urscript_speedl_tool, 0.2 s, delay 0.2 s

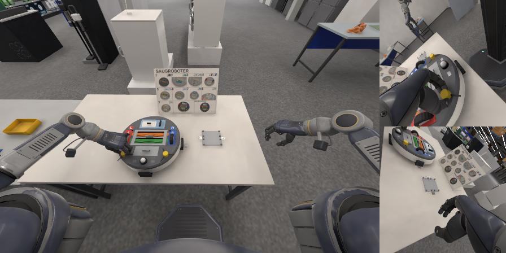R 384 495 306, 1 100 0, -71 0 71, 30, tips 16 24 124, 24 69 125, 6 69 125, -10 40 66, -21 39 59. L -328 571 282, 0 100 0, -100 0 2, 18, tips 14 -29 124, 23 -62 125, 5 -61 124, -10 -43 56, -22 -41 50. Base. Head 0 52. Camera 674, 0 79 62, 100 0 0

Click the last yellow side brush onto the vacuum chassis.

speedl(in_tool([0.000, 0.000, 0.000, 0.00, 0.00, 0.00]), a=5) # right
rq_move(175) # right
set_thumb([0.000, 0.000, 0.000]) # right
set_index([0.000, 0.000, 0.000]) # right
set_middle([0.000, 0.000, 0.000]) # right
set_ring([0.000, 0.000, 0.000]) # right
set_little([0.000, 0.000, 0.000]) # right
speedl(in_tool([0.000, 0.002, 0.025, 0.00, 0.00, 0.00]), a=5) # left
rq_move(251) # left
set_thumb([0.000, 0.000, 0.000]) # left
set_index([0.005, -0.006, 0.000]) # left
set_middle([0.000, 0.000, 0.000]) # left
set_ring([0.000, 0.000, 0.000]) # left
set_little([0.000, 0.000, 0.000]) # left
set_base([0.000, 0.000, 0.00])
set_head([0.00, 0.00])
